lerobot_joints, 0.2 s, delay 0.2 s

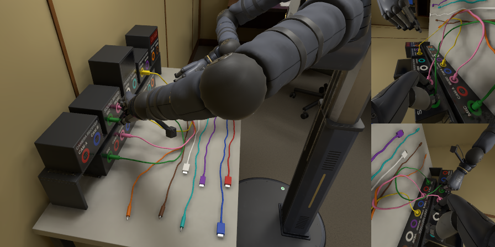R joints 51 23 -94 121 -8 -78 17, 444 17 181, 70 -28 -66, 37 93 0, 12, tips 15 28 124, 15 66 126, 6 44 74, -10 41 66, -21 40 59. L joints 81 56 -116 98 -34 -1 51, 588 209 165, 74 0 -67, 1 100 1, 0, tips 18 -41 124, 17 -56 126, 7 -45 63, -10 -43 56, -22 -42 51. Torso joints 798. Base. Camera 265 830 673, 15 -77 -61, -98 -19 0
{"right_j1.pos": 50.6, "right_j2.pos": 23.5, "right_j3.pos": -93.9, "right_j4.pos": 121.1, "right_j5.pos": -7.9, "right_j6.pos": -78.2, "right_j7.pos": 17.4, "right_grip.pos": 13, "right_thumb_x.pos": 14.6, "right_thumb_y.pos": 27.5, "right_thumb_z.pos": 124.1, "right_index_x.pos": 15.2, "right_index_y.pos": 66.4, "right_index_z.pos": 125.6, "right_middle_x.pos": 6.5, "right_middle_y.pos": 43.6, "right_middle_z.pos": 74.2, "right_ring_x.pos": -9.6, "right_ring_y.pos": 40.5, "right_ring_z.pos": 65.9, "right_little_x.pos": -20.9, "right_little_y.pos": 39.5, "right_little_z.pos": 59.3, "left_j1.pos": 80.5, "left_j2.pos": 56.0, "left_j3.pos": -116.4, "left_j4.pos": 97.9, "left_j5.pos": -33.8, "left_j6.pos": -0.7, "left_j7.pos": 50.8, "left_grip.pos": 0, "left_thumb_x.pos": 18.3, "left_thumb_y.pos": -41.1, "left_thumb_z.pos": 124.0, "left_index_x.pos": 16.7, "left_index_y.pos": -56.4, "left_index_z.pos": 126.4, "left_middle_x.pos": 6.5, "left_middle_y.pos": -45.2, "left_middle_z.pos": 63.1, "left_ring_x.pos": -10.3, "left_ring_y.pos": -42.8, "left_ring_z.pos": 55.9, "left_little_x.pos": -22.0, "left_little_y.pos": -42.1, "left_little_z.pos": 50.8, "t1.pos": 798.4, "forward.pos": 0.0, "left.pos": 0.0, "turn_left.pos": 0.0}

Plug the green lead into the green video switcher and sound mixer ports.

{"right_j1.pos": 50.7, "right_j2.pos": 23.4, "right_j3.pos": -93.8, "right_j4.pos": 120.7, "right_j5.pos": -7.6, "right_j6.pos": -77.9, "right_j7.pos": 17.3, "right_grip.pos": 14, "right_thumb_x.pos": 15.2, "right_thumb_y.pos": 26.1, "right_thumb_z.pos": 124.0, "right_index_x.pos": 15.1, "right_index_y.pos": 67.8, "right_index_z.pos": 125.6, "right_middle_x.pos": 6.4, "right_middle_y.pos": 43.6, "right_middle_z.pos": 74.3, "right_ring_x.pos": -9.7, "right_ring_y.pos": 40.5, "right_ring_z.pos": 65.4, "right_little_x.pos": -21.5, "right_little_y.pos": 39.6, "right_little_z.pos": 58.7, "left_j1.pos": 80.0, "left_j2.pos": 55.4, "left_j3.pos": -115.3, "left_j4.pos": 96.3, "left_j5.pos": -33.8, "left_j6.pos": -0.5, "left_j7.pos": 50.6, "left_grip.pos": 0, "left_thumb_x.pos": 16.9, "left_thumb_y.pos": -56.9, "left_thumb_z.pos": 117.9, "left_index_x.pos": 19.6, "left_index_y.pos": -36.3, "left_index_z.pos": 118.4, "left_middle_x.pos": 6.5, "left_middle_y.pos": -45.3, "left_middle_z.pos": 63.1, "left_ring_x.pos": -10.3, "left_ring_y.pos": -43.7, "left_ring_z.pos": 55.4, "left_little_x.pos": -21.6, "left_little_y.pos": -42.1, "left_little_z.pos": 50.7, "t1.pos": 798.5, "forward.pos": 0.2, "left.pos": 0.0, "turn_left.pos": 0.0}
